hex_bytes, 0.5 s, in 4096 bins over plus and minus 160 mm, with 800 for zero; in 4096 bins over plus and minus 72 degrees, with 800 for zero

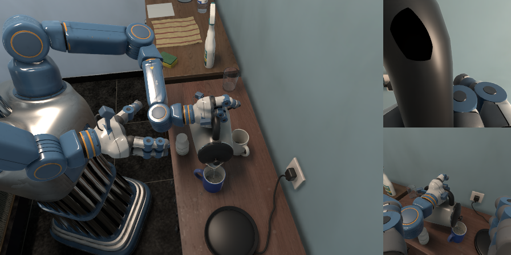R -105 487 338, 84 23 50, 51 0 -86, 115, tips 0 -72 116, 15 70 117, -15 70 117. L 123 598 479, 99 -7 10, -8 -99 13, 0, tips 0 20 119, 16 10 59, -15 9 58. Camera 899, 0 82 57, 100 0 0

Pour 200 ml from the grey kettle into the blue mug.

8008008008008008000008008008008008008008008008007DC8157F87F8800826E42800800800800800800800800800
